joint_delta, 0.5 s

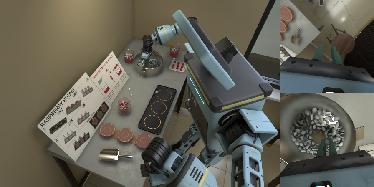R joints 93 112 -103 106 -92 68 -150, 208 -625 924, 0 1 -100, 58 81 1, 11. L joints 123 62 -89 107 105 -105 48, 415 332 1183, 0 0 -100, -1 100 0, 27. Torso joints 497. Base. Camera 529 609 1970, -15 -66 -74, -98 20 1

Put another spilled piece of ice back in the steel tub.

R499500500502499499506515 B500500500
